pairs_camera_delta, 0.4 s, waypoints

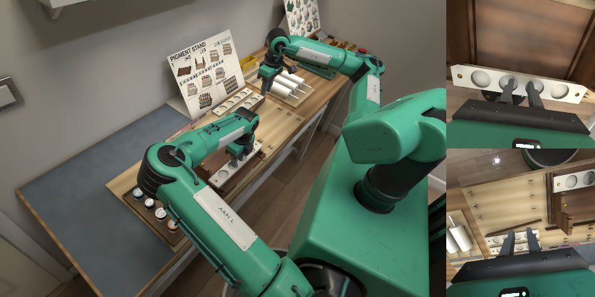R 175 -237 1062, -8 66 74, -64 54 -55, 25. L 54 48 988, -8 67 74, 64 -53 55, 30. Camera 832, 8 -67 -74

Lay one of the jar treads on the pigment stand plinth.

R: position x=-2 y=-2 z=+7 rotation rx=-0.1 ry=+0.0 rz=+0.0 grip=+8 | L: position x=+0 y=-3 z=-5 rotation rx=-0.1 ry=+0.0 rz=+0.1
